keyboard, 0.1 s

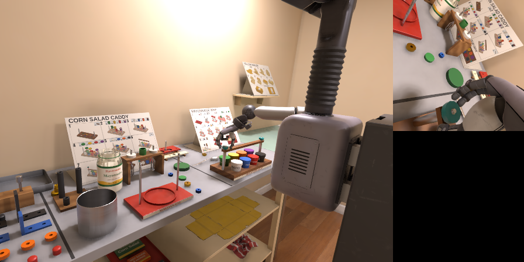R 163 315 1044, 1 100 -1, -98 1 19, 38, tips 12 13 104, 20 64 105, 5 64 105, -8 34 55. Base. Camera 1317, 1 23 97, 100 -6 0

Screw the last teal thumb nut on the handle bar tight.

> d1 q10
